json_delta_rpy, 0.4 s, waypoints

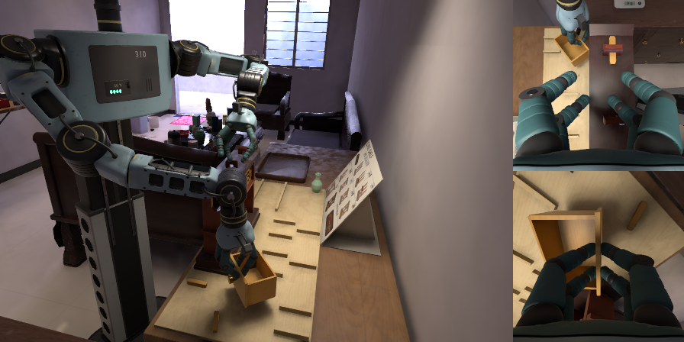R 545 -27 118, 3 6 -100, -47 -88 -7, 0, tips 19 -8 130, 19 8 131, -19 8 130, -19 -8 130. L 396 132 327, 22 -53 -82, -92 -40 0, 55, tips 19 36 131, 19 -35 131, -19 -20 131, -19 20 132. Base. Camera 945 -483 628, -56 73 -39, 78 62 3

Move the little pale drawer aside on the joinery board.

{"right": {"position": {"x": -3.2, "y": 18.3, "z": -23.5}, "rotation": {"roll": 0.3, "pitch": -0.5, "yaw": -9.4}, "thumb": {"thumb_x": 0.0, "thumb_y": 25.1, "thumb_z": -16.0}, "index": {"index_x": 0.0, "index_y": -38.5, "index_z": -31.4}, "middle": {"middle_x": 0.0, "middle_y": -37.5, "middle_z": -30.4}, "ring": {"ring_x": 0.0, "ring_y": 37.4, "ring_z": -31.3}}, "left": {"position": {"x": -0.1, "y": 0.0, "z": 0.1}, "thumb": {"thumb_x": 0.0, "thumb_y": 0.2, "thumb_z": 0.0}, "index": {"index_x": 0.0, "index_y": 0.4, "index_z": 0.0}, "middle": {"middle_x": 0.0, "middle_y": 0.6, "middle_z": -0.1}, "ring": {"ring_x": 0.0, "ring_y": 0.1, "ring_z": 0.0}}, "base": {"forward": 0.0, "left": -0.1, "turn_left": 0.0}}
